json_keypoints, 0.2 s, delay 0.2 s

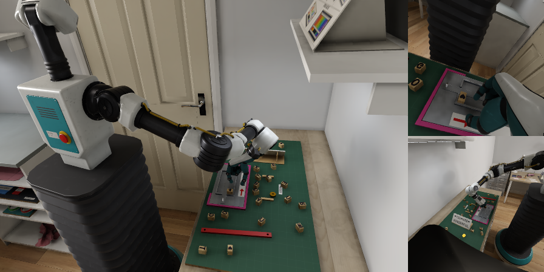R 224 -499 69, -27 -1 -96, -1 100 -1, 18, tips 15 24 125, 15 70 125, 6 44 72, -10 40 66, -22 40 58. Base. Camera -534 -747 789, 76 38 -52, 40 -91 -9
{"arm": {"points": [256.9, -497.7, 184.3, 224.7, -518.0, 69.0, 224.3, -480.2, 68.6], "thumb": [14.7, 24.0, 124.7], "index": [15.0, 69.8, 125.0], "middle": [6.1, 44.0, 72.5], "ring": [-10.3, 39.7, 66.0], "little": [-22.0, 40.1, 58.1]}, "base": [0.0, 0.0, 0.000]}

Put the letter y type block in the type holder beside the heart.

{"arm": {"points": [320.3, -560.4, 190.3, 306.6, -575.7, 70.6, 325.6, -543.4, 70.1], "thumb": [14.8, 24.1, 124.7], "index": [14.9, 68.4, 124.6], "middle": [6.2, 43.8, 74.5], "little": [-21.0, 39.1, 59.3]}}
